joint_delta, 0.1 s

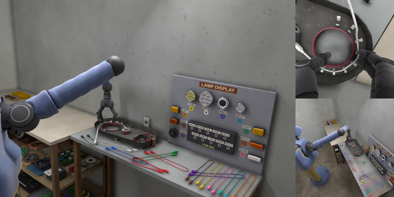R joints -36 122 17 94 -65 24 54, 698 -683 82, 0 0 -100, 50 86 1, 78, tips 0 -51 176, 15 50 178, -15 49 178. Torso joints 595. Base. Camera -1272 -596 832, 94 -19 -28, -19 -98 4

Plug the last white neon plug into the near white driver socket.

R515484502516494483498495t500504499i500496499m500496498 B500500500
